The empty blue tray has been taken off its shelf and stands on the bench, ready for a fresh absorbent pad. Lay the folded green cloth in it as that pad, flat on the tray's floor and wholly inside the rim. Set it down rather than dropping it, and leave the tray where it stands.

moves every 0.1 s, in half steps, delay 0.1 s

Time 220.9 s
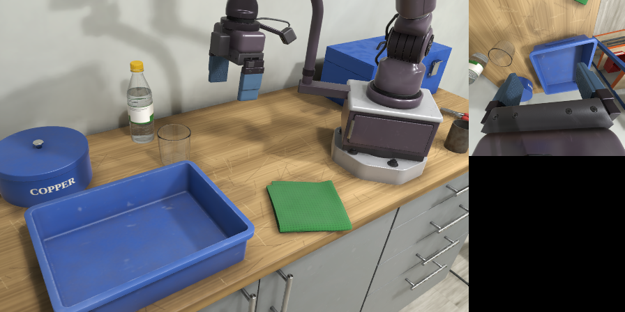C534 R503578424493599490554495416094e575501441

hold
R506506502500492503500
R518514507501482506496
R525520510501472506500
R528522510502468507497
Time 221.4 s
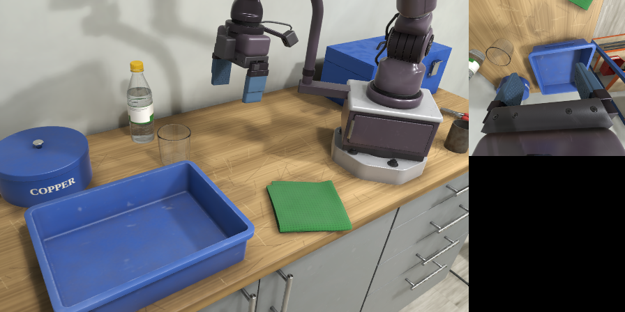C534 R506580425491599489565497424090e577499443

R527522511501466508500
R527522511501464508500
R527522511501464508500
R527520508501464508496
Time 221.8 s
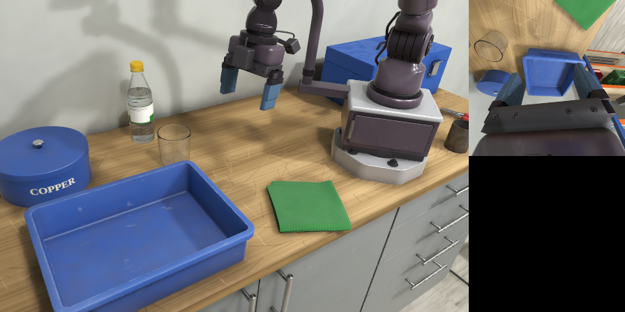C534 R512585427488598487583503444087e580496447

R524518509501466508500
R522518510502466507500
R522520510502466507500
R522520508501464508495
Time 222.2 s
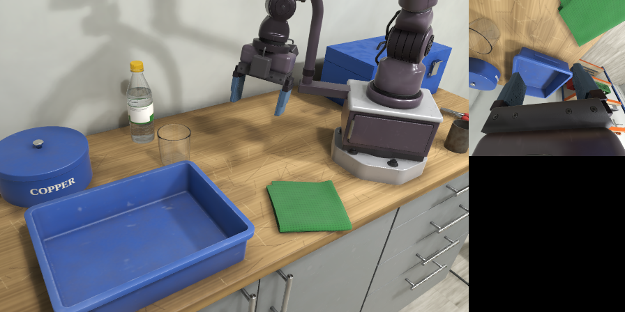C534 R518590429486598485594509467083e582495451

R522520508501464508500
R521518506501466508500
R519518508501466508500
R519520508501464508496
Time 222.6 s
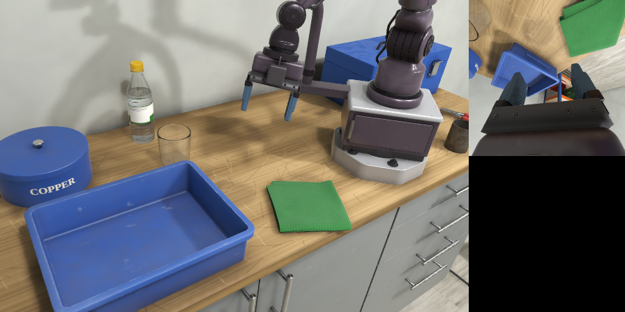C534 R522593430484597481598514490078e582494453

R521520506501464508500
R521520506501464508500
R519520508501464508500
R519522508502466507495
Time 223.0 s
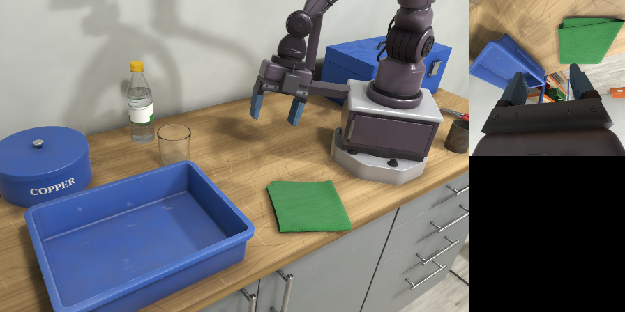C534 R527598432483596477596522520074e581493457

R521522506502466507500
R519522505501464508500
R518522507501464508500
R518524507501464508496
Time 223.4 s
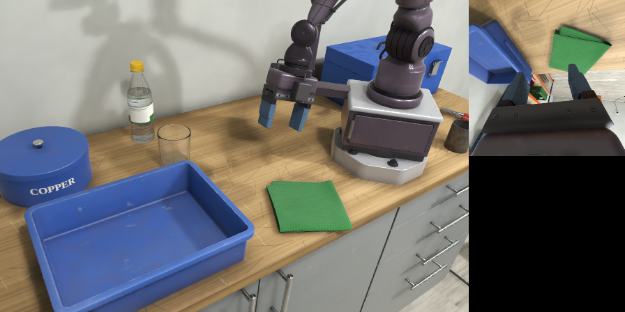C534 R531603434484595474585527544069e578494459

R518524507501464508500
R518524507501464508500e479506507
R518526507501464508500e479508504
R519528505502464510495e475510506
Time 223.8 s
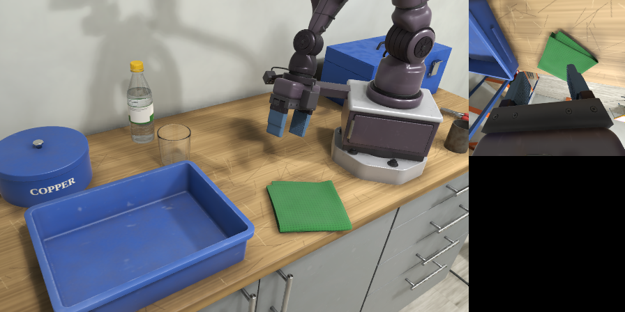C534 R535609435486594470569531565065e573495461

R518530507502464510500e472512506
R518530507501462508500e468514502
R516532505501462508500e467518497
R515536504501464508496e467520484
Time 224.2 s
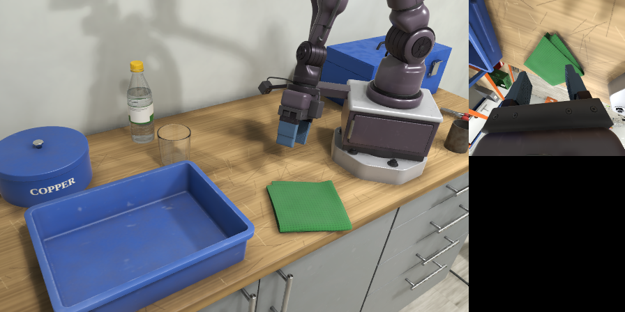C534 R538614436487594467549534580060e568497462

R513536503501466508500e470524471
R512534502502470507500e474524462
R509524502501478506500e484518469
R502510501500490503500
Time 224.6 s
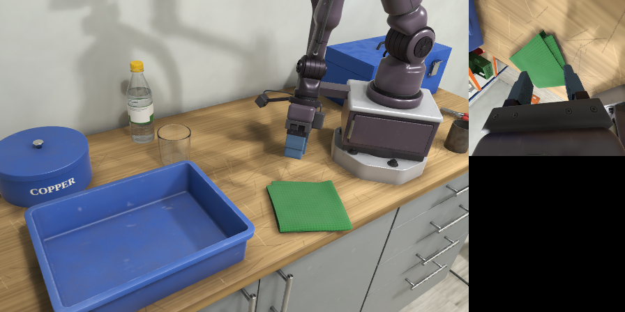C534 R541622437490593465526536590056e561503455

hold
R500500500
hold
hold
R503510500
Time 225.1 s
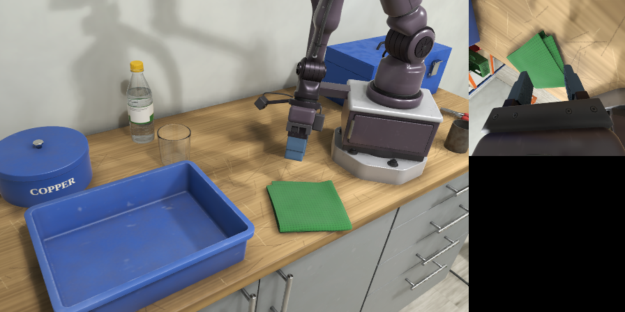C534 R541623437490593465525536590056e561503455

R506528499
R510548500
R510560503
R507556503
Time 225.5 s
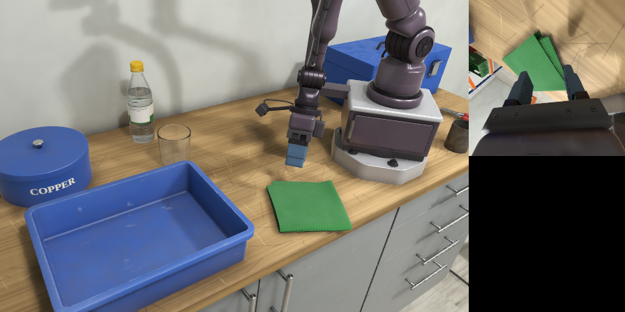C534 R542628437491593465525536590056e556508450

R504544501
R503530500
R502518501
R500512500
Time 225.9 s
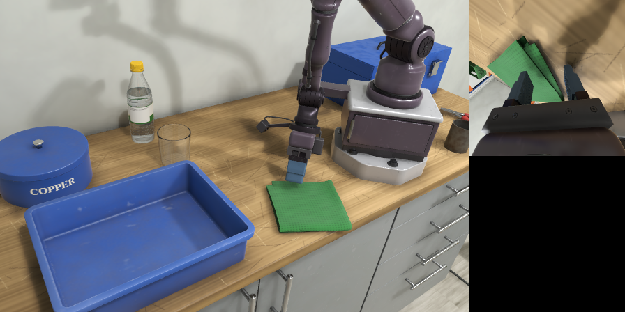C534 R543639437490593465525536590056e549520441

R498510499
R498510499
hold
hold
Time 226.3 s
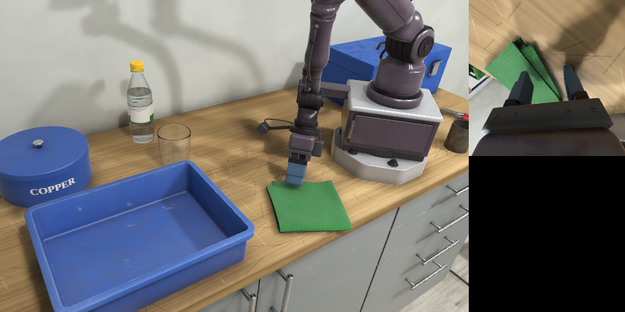C534 R543640438491594466525535590055e549520441

R501502493e497502503
R501496486
R502496478
R503498477497500497500
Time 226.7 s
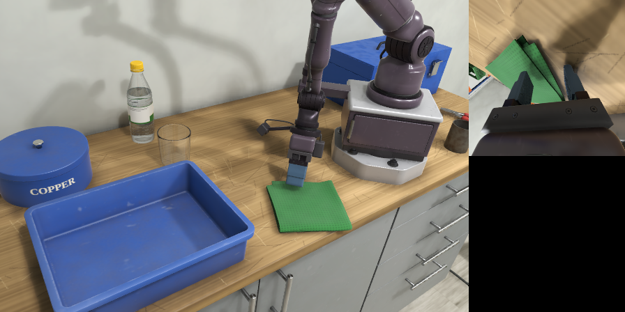C534 R544639435491594466525535590056e550519441

R502494478494496488500
R501486483493490477500e482486557
R498482486491488473500e483488556
R497482488491488473500e492496527
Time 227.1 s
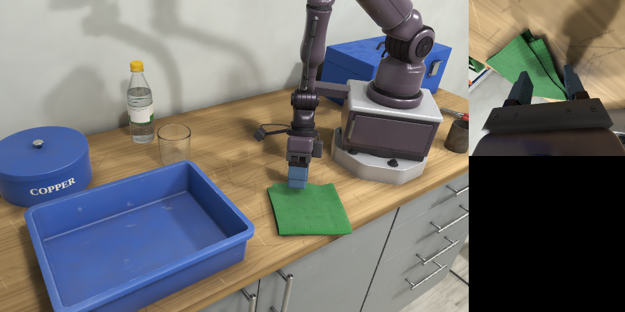C534 R544637431503592462526536590056e548518446

R501482486493488471500e501502496
R505482484493486471500e503506480
R508482483497480482500
R509480479499472494500
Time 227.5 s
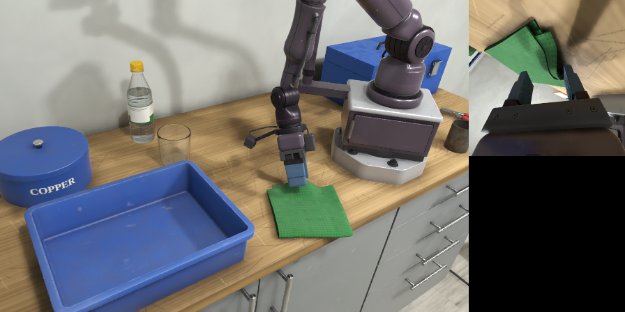C534 R545633428528587459522536591056e549517446

R509482479501468506500e520484488
R511486480501468511500e521484493
R509494479500474516500
R509504476499480517500
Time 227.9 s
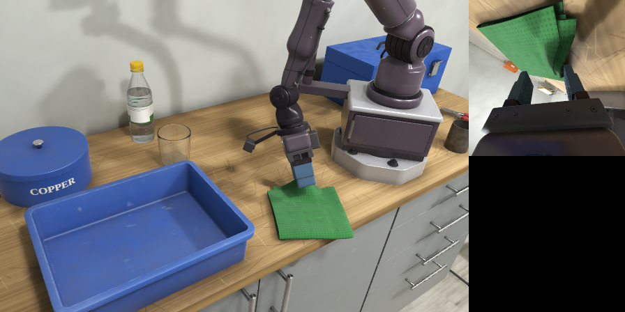C534 R546630424530589466500536593056e552515444

R506514477499492517500
R504518483497502516460
R502518494500504510460
R501516506500502503460
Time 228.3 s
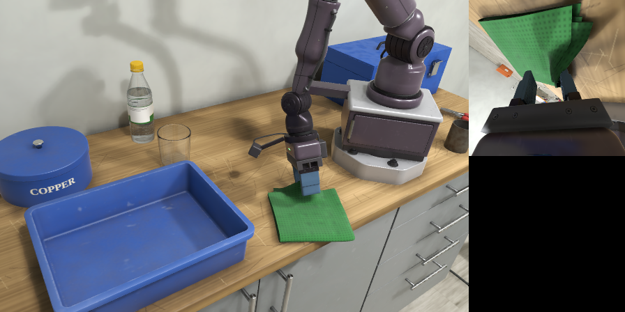C534 R548633419520592466492536593022e552515444

R501510506500500500478
R499508504
R500496500
R501480493
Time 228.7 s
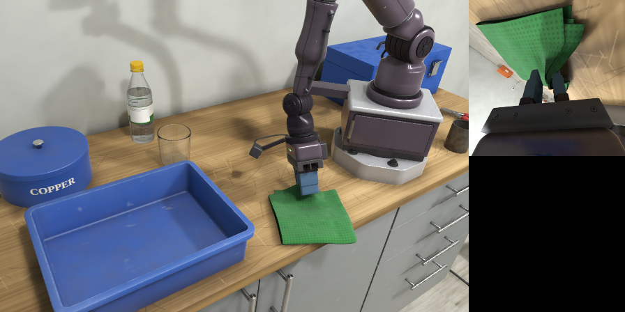C534 R548633420520592466491536593020e552515445

R503456484
R502438478
R503428474
R503424471
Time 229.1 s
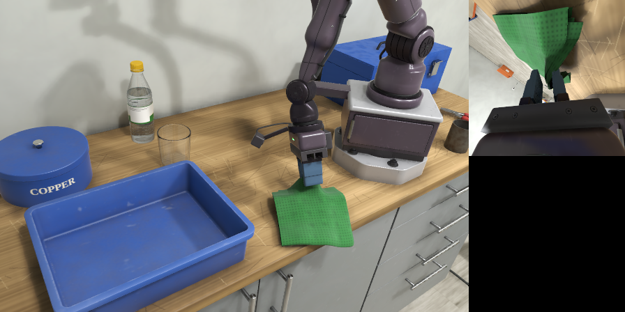C534 R548621415520592467492536593020e563506444

R501424473
R500424474
R498428478
R494432482
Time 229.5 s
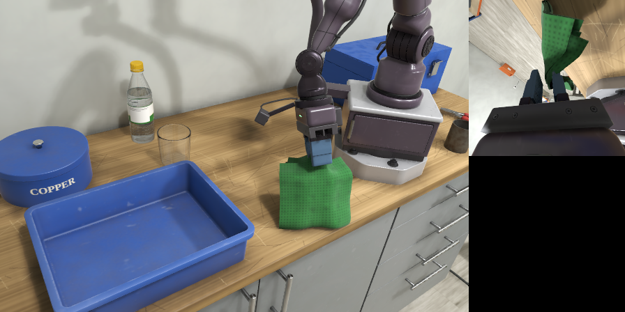C534 R548604410520592467491536593020e576498447

R492446488
R492464494
R497482497
R498494499
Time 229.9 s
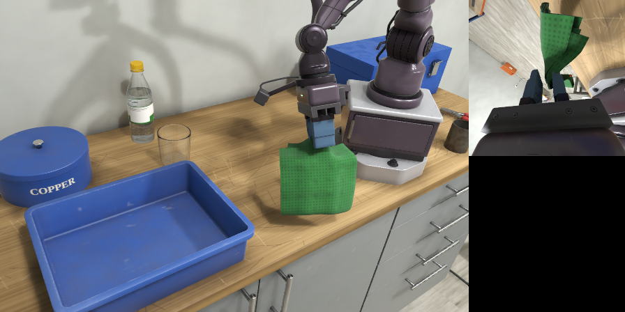C534 R547596408520592467492536593020e580495450

hold
hold
R486490504497504500500
R469478506497510500500
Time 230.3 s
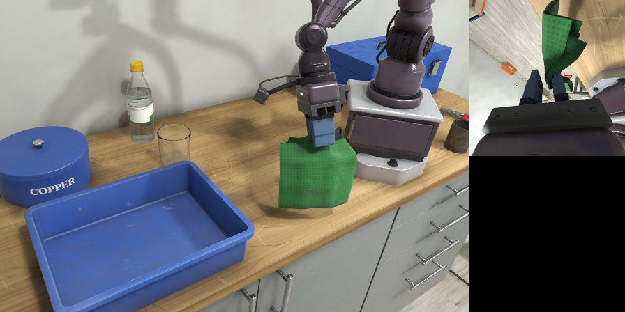C534 R546595409520592466493536593020e580495451

R450464511496518502500
R435454514496524502500
R423448516495528503500
R417450511495532503500
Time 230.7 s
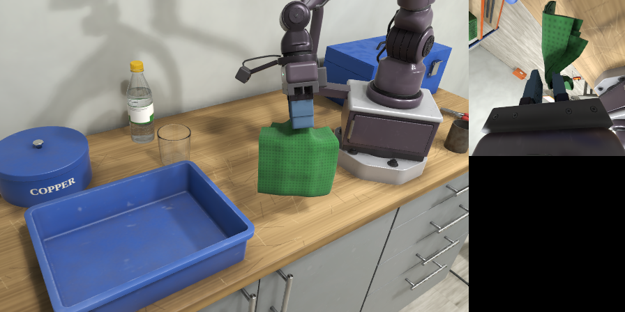C534 R534587411514591461505539592020e580494453

R412458498492534504500
R410468487492534504500
R412480476493534505500
R416490464493534505500
